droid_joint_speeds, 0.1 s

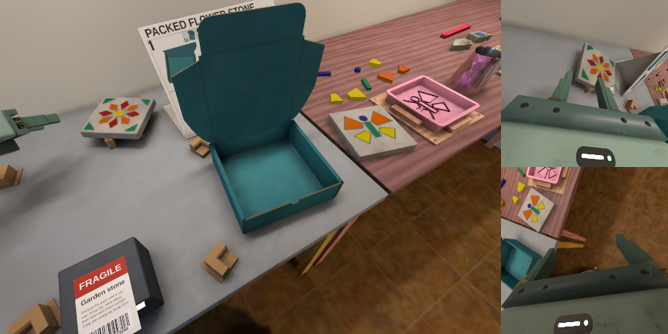R joints 96 129 -53 142 128 -94 -105, 297 -471 270, 51 -15 -84, -46 -88 -12, 110. L joints 42 89 -46 106 -109 18 31, 574 457 125, 84 -21 -50, -1 -93 37, 44. Torso joints 241. Base. Head 0 52. Camera 183 0 467, 61 0 -79, 0 -100 0

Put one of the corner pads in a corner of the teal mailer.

[0.00, 0.00, 0.00, 0.00, 0.00, 0.00, 0.00, 0.00, -0.08, 0.28, -0.02, 0.09, -0.48, 0.58, 0.29, 0.60, 0.000, 0.000, 0.000, 0.00, 0.00, 0.00]
